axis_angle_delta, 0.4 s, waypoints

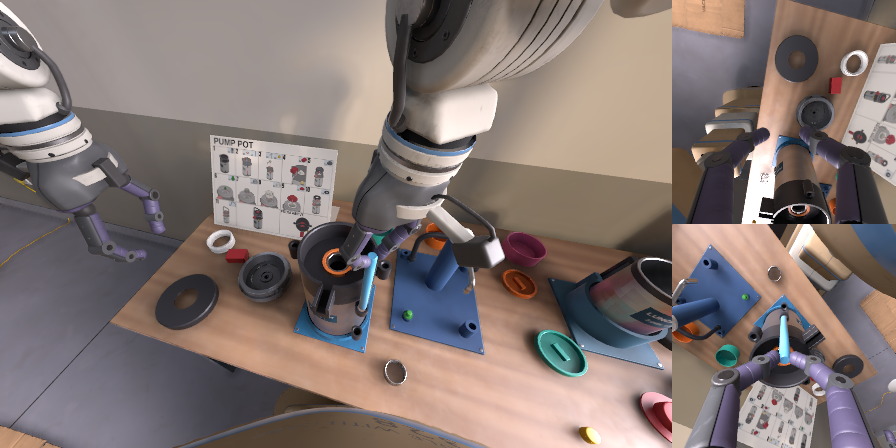R 271 -46 356, 11 8 -99, -50 87 1, 8, tips 0 -12 145, 0 13 146. L 317 292 329, 0 0 -100, 100 0 0, 34, tips 0 26 146, 0 -25 147. Base. Camera 102 2 594, 68 0 -73, 1 -100 0

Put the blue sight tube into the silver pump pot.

right position: -0.1 0.0 -9.7; gripper: 0.0; thumb: 0.0 1.2 -0.5; index: 0.0 -1.8 -0.8
left position: 0.0 0.0 0.0; rotation: 0.99 -0.11 0.00 0.1; gripper: 3.4; index: 0.0 0.0 0.0
base: 0.0 0.0 0.0
